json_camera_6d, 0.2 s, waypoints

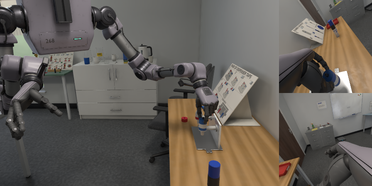R -276 78 580, 67 72 -17, -53 30 -79, 96, tips 15 -12 123, 26 105 124, 5 106 125, -16 106 122, -40 102 103. L 285 113 919, 5 95 30, -27 -27 92, 20, tips 18 -22 124, 22 -68 126, 5 -45 63, -12 -43 56, -28 -40 51. Base. Camera 525, -5 -95 -30
{"right": {"position": [-0.276, 0.078, 0.580], "rotation": [0.520, -0.623, -0.584, -0.531, 0.300, -0.793], "gripper": 0.096, "thumb": [0.015, -0.012, 0.123], "index": [0.026, 0.105, 0.124], "middle": [0.005, 0.106, 0.125], "ring": [-0.016, 0.106, 0.122], "little": [-0.040, 0.102, 0.103]}, "left": {"position": [0.285, 0.113, 0.919], "rotation": [-0.960, 0.131, -0.246, -0.274, -0.273, 0.922], "gripper": 0.020, "thumb": [0.018, -0.022, 0.124], "index": [0.022, -0.068, 0.126], "middle": [0.005, -0.045, 0.063], "ring": [-0.012, -0.043, 0.056], "little": [-0.028, -0.040, 0.051]}, "base": [0.000, 0.000, 0.000]}

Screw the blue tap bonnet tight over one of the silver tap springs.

{"right": {"position": [-0.276, 0.079, 0.581], "rotation": [0.520, -0.623, -0.585, -0.531, 0.301, -0.792], "gripper": 0.096, "thumb": [0.015, -0.012, 0.123], "index": [0.026, 0.105, 0.124], "middle": [0.005, 0.106, 0.125], "ring": [-0.016, 0.106, 0.122], "little": [-0.040, 0.102, 0.103]}, "left": {"position": [0.278, 0.094, 0.924], "rotation": [-0.948, 0.172, -0.269, -0.307, -0.262, 0.915], "gripper": 0.023, "thumb": [0.017, -0.018, 0.124], "index": [0.022, -0.072, 0.126], "middle": [0.005, -0.044, 0.063], "ring": [-0.012, -0.042, 0.056], "little": [-0.027, -0.040, 0.051]}, "base": [0.000, 0.000, 0.000]}
